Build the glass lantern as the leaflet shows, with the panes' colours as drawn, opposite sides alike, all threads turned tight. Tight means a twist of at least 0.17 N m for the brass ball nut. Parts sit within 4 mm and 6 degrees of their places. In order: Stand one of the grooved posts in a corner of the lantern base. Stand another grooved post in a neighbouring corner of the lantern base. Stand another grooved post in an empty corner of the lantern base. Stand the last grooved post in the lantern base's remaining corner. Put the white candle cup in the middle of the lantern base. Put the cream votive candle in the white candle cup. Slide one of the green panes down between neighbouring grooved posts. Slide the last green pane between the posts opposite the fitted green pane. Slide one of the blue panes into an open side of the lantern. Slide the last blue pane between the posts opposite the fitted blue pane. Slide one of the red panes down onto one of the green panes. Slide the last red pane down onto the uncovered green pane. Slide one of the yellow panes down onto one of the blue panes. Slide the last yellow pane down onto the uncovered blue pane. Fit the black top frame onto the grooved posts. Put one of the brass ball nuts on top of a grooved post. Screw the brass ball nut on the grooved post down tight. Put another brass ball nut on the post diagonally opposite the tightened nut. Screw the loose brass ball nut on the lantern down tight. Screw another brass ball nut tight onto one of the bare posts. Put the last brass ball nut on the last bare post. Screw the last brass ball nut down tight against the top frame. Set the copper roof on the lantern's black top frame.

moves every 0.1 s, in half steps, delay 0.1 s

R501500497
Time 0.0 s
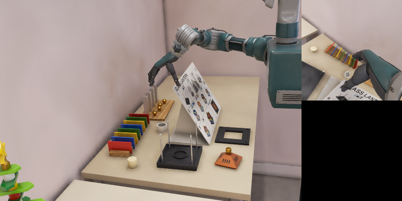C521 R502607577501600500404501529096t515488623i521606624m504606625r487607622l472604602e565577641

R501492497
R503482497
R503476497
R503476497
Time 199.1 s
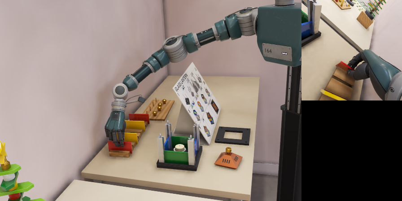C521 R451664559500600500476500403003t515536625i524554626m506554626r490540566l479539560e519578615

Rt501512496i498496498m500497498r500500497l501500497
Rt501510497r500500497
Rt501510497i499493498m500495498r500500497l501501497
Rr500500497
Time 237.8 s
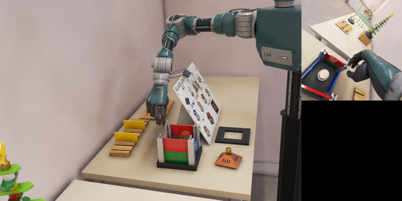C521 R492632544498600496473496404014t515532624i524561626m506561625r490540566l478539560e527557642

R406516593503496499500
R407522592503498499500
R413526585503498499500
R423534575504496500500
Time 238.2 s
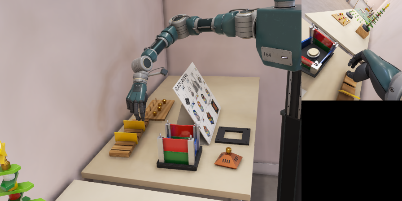C521 R471637564499600498474498403014t515532624i524561626m506561625r490540566l478539560e528560643

R435544563e483520476
R452554549e478522468
R466558534502500501500e481528467
R484552519e485530472
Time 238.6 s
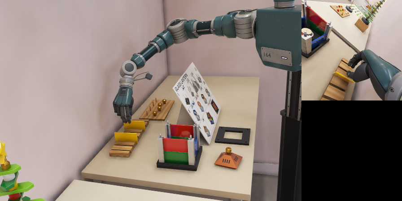C521 R459645576500600499476499403014t515532624i524561626m506561625r490540566l478539560e526563639

R494540508502500501500e490526479
R501522503e495518488
hold
hold
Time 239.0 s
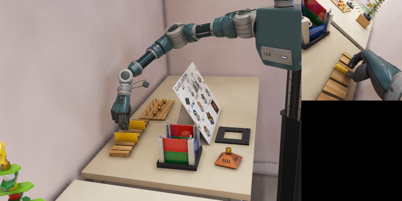C521 R456655579500600500476500403014t515532624i524561626m506561625r490540566l478539560e524567635

hold
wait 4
R503496499
hold
hold
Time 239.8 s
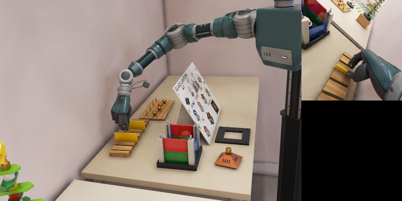C521 R456654579500600500476500403014t515532624i524561626m506561625r490540566l478539560e524567636

hold
R503520499
R502542501
R503548499
R503538499
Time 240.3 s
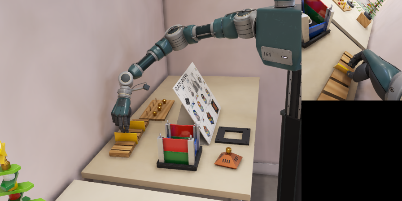C521 R456660579500600500476500403014t515532624i524561626m506561625r490540566l478539560e523572633

R503520499
hold
hold
hold
Rt500505500i500494500m500495500
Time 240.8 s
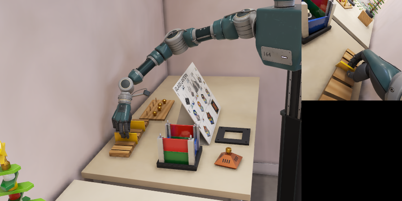C521 R456664579500600500476500403014t515532624i524561626m506561625r490540566l478539560e523573632

hold
Rt500505500i500494500m500495500
Rt500504500i500494500m500495500
Rt500499500i500498499m500495500
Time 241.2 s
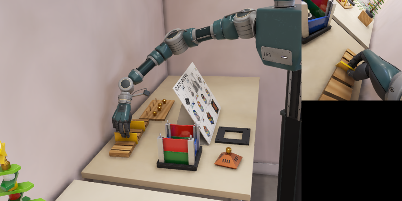C521 R456664579500600500476500403005t515536624i524556626m506556625r490540566l478539560e523573632

Rt500502499i499497498m500499499
Rt501508497i499496498m500499498r500500499l501500499
Rt501513496i499495499m500498498r500500497l501500497
Rm500496498
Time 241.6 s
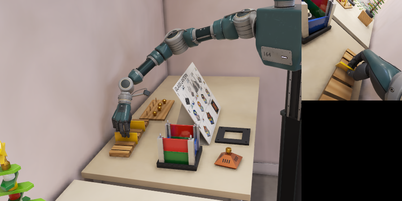C521 R456664579500600500476500403003t515537624i524554626m506555625r490540566l479539559e523573632

Rt501510497i499494498r500500497l501500497
Rr500500497
Rm499496498r500500497l500500498
Rr500500497l500500498
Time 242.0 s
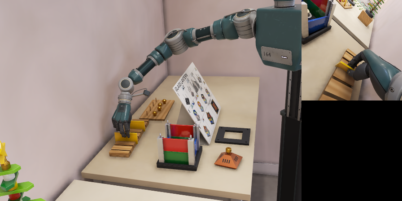C521 R456664579500600500476500403002t515537624i524554626m507554625r490540562l479539556e523573632

R504490500
R504476500i498494498r500501497l500501498
R504464497
R504456493
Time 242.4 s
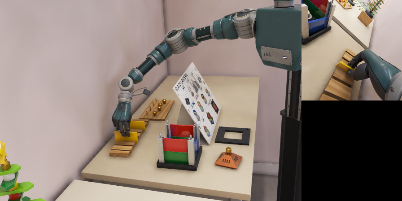C521 R456661579500600500476500403002t515537624i524554626m506554625r490540558l479540553e523571633

R505456482r500501498l500501499
R507460465
R509468444e486484484
R509476426r499502499l500501499e481488472
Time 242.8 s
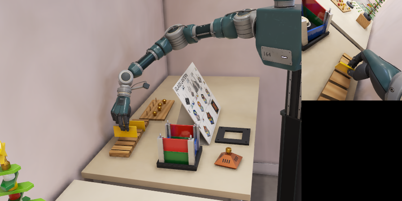C521 R457653574500600500476500403002t515537624i524553626m506555625r490541556l478541552e523567634

R509484421e476494463
R510490429
R509494444
R508496459
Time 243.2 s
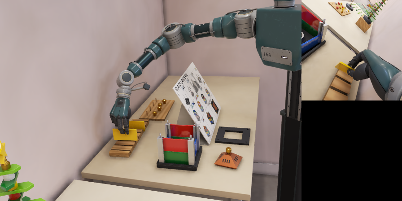C521 R458651558500600500476500403002t515537624i524553626m506555625r490543556l478542551e519566627

R506498476
hold
R504496497
hold
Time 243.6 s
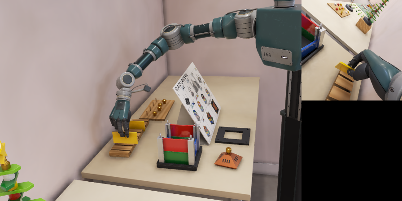C521 R458651554500600500476500403002t515537624i524553626m506555625r490543556l478542551e518566625

hold
B497498500
B489492500
B477482500
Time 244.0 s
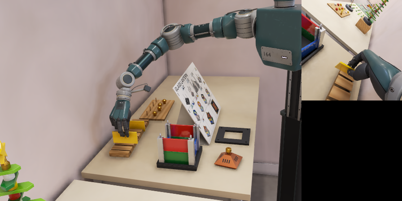C521 R458651554500600500476500403002t515537624i524553626m506555625r490543556l478542551e519566627

R506496505 B466473500
B457466500
B453463500
B453463501
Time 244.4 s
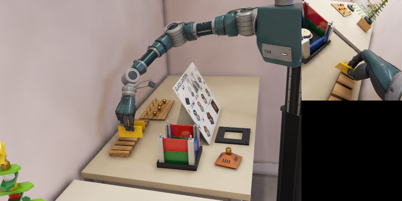C521 R465650573500600500476500403002t515537624i524553626m506555625r490543556l478542551e527566648

B457467501
B464472501
B473479500
B485488500
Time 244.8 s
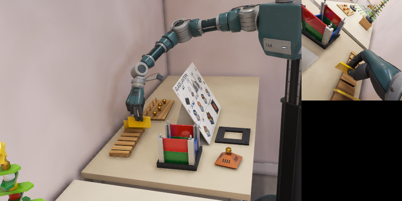C521 R473650593500600500476500403002t515537624i524553626m506555625r490543556l478542551e533566666

hold
hold
hold
hold
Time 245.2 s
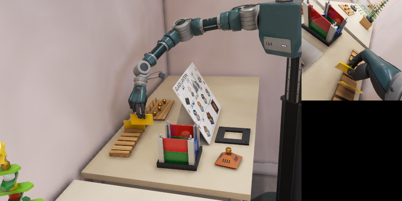C521 R474651596500600500476500403002t515537624i524553626m506555625r490543556l478542551e534566667

hold
hold
hold
hold
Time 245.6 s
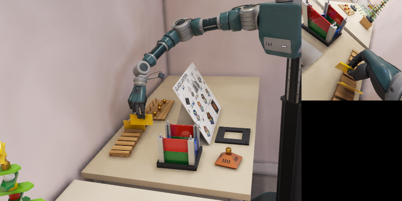C521 R474650596500600500476500403002t515537624i524553626m506555625r490543556l478542551e534566667

hold
hold
R504478497500502500500
R506458492499506502500
